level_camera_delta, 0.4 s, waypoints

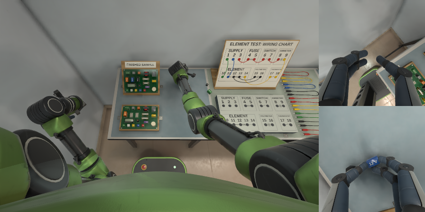R 168 865 576, 21 98 -4, -35 4 -94, 13, tips 0 -16 144, 12 22 147, -12 6 142. L -401 649 268, -40 91 13, 65 17 74, 19, tips 0 19 145, 12 -18 147, -12 -18 147. Base. Head 0 65. Camera 851, 0 91 42, 100 0 0

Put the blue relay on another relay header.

R485462494505518510487t500513496i500477492m500500500 L500500500500500500499t500500500i500500500m500500500 B500500500
